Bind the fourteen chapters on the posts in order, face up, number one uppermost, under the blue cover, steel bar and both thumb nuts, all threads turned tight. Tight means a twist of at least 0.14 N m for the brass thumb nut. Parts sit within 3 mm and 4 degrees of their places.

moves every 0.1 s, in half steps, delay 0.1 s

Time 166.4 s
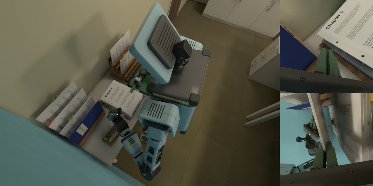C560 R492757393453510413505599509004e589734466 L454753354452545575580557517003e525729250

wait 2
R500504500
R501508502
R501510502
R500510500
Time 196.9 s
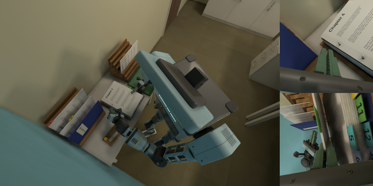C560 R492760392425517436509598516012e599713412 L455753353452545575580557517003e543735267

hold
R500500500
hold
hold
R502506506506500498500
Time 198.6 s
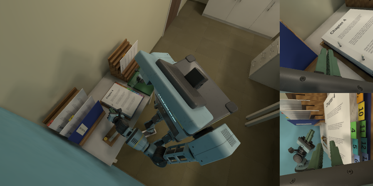C560 R488749401435530430498591541017e595705429 L455753353452545575580557517003e543735267

R418442465524466519500
R422438464526466518500
R426436463527466516500
R431436462530468514500
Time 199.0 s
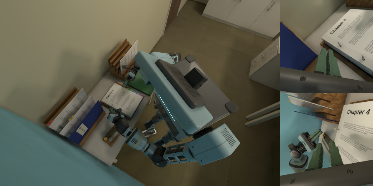C560 R471736394451538421474580555017e573705450 L455753353452545575580557517003e543735267

R433438462532468512500
R435438461532468512500
R436438460533470511500e353440553
R438440458533472511500
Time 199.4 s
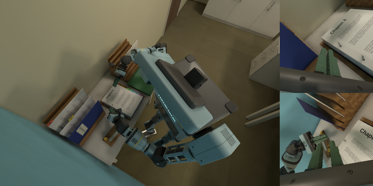C560 R457722385466554423453562563017e543695465 L455753353452545575580557517003e543735267

R438442456536472511500
R440444451536472511500
R441446450535472510500
R442446447536474511500
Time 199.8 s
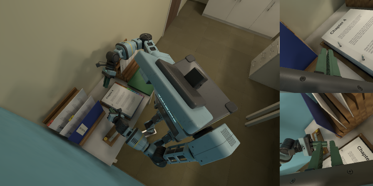C560 R443710375477571434435540565017e510679466 L455753353452545575580557517003e543735267

R443446443539474511500
R445452442538476510500
R445456439538476510500
R446462441536476511500
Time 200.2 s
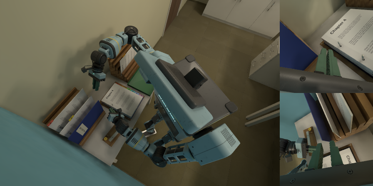C560 R431699363482586453421516559017e484657453 L455753353452545575580557517003e543735267

R451470442533478511500e424428412
R461490454526484509500
R471508467519488507500
R482520482511492504500
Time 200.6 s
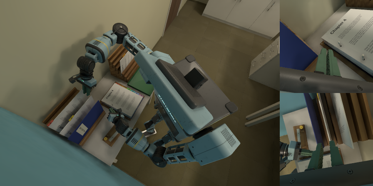C560 R422697352481593469413499550017e471645436 L455753353452545575580557517003e543735267

R491526489506496500500
R496520495
hold
hold
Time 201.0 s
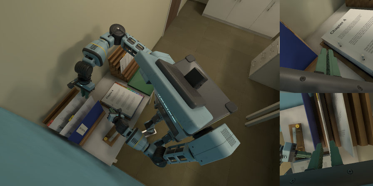C560 R420700351481594471412497548017e469645434 L455753353452545575580557517003e543735267

hold
R496508493501500502497
R491520487
R486532478500500503500
R482536473
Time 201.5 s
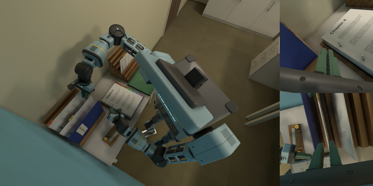C560 R419703349481594472412496548014e467645431 L455753353452545575580557517003e543735267

R485536473501502502500
R488534476
R489534478
R490538479e488500476
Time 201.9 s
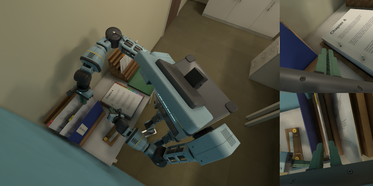C560 R416711343479594473413495549014e463646425 L455753353452545575580557517003e543735267

R493538482499500498500e488498474
R494534484e490496477
R495528485499500498500e492496478
R497524487e493498482
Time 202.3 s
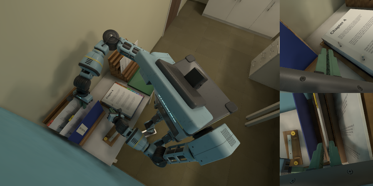C560 R414718340480594472413496549014e461645420 L455753353452545575580557517003e543735267

R499512493e497498490
R499504498e500500500
Re501498502
R501502502500500500486
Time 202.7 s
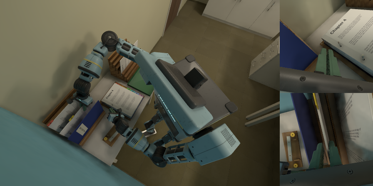C560 R414721338481594472413497549014e460645418 L455753353452545575580557517003e543735267

hold
R500500500
hold
hold
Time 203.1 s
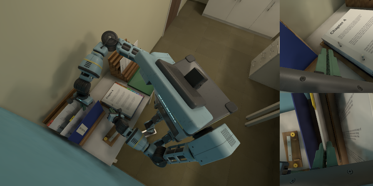C560 R414722338481594471412497548004e460645418 L455753353452545575580557517003e543735267

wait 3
R497500500
R496500501
hold
hold
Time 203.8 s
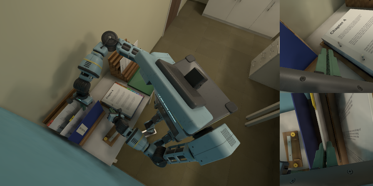C560 R414722338481594471412497548004e460645418 L455753353452545575580557517003e543735267

hold
R500484500
R500468500
R499456498
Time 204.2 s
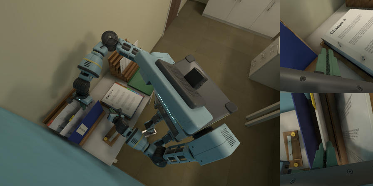C560 R414718338482594472412497548004e460644418 L455753353452545575580557517003e543735267

R500452500
R500438500
R501428502
R502426509494502502500
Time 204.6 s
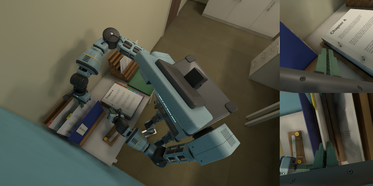C560 R414706338481594472412497548004e463639419 L455753353452545575580557517003e543735267

R503430521489502499500
R507424544480504496500
R511416565469506492500
R515414579460508490500
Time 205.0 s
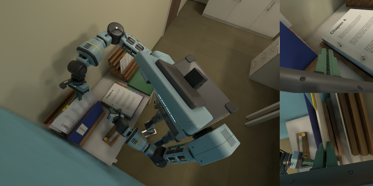C560 R416688347483589458414507551004e470640433 L455753353452545575580557517003e543735267

R519422584457508490500
R525436581454510489500
R533454575454510489500
R540476568454512489500
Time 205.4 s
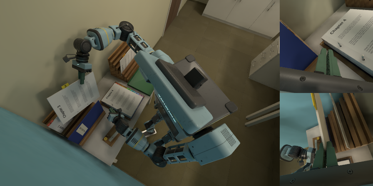C560 R421674365486572432419532550004e485654453 L455753353452545575580557517003e543735267

R546498560456514488500
R557524551457516490500
R567542545457518490500e610614542
R575558541458520488500
